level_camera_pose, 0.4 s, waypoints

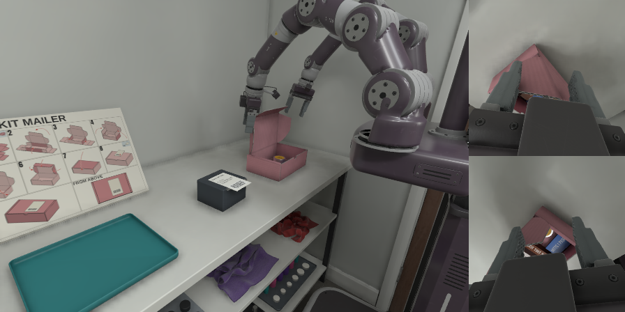R 288 204 1210, -24 96 10, 97 23 10, 66. L 61 227 989, -11 98 19, -7 -20 98, 65. Base. Camera 423, 1 34 94, 100 -4 0
R572551553476596510597523510066 L515557497489598519493480598065 B500500500

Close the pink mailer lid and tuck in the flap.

R566545555475597508597525500066
